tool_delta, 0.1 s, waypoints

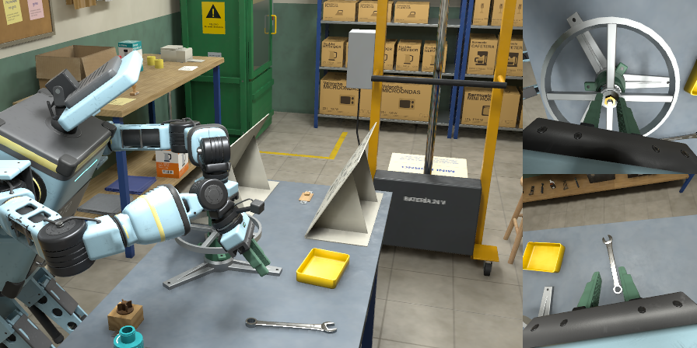R 2 686 1204, 58 82 -6, -10 0 -99, 32. L -122 715 1492, 0 100 0, 88 0 -48, 26. Base. Camera 847, 0 36 93, 100 0 0

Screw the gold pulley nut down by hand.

R500499500 L500500499500500491500 B500500500
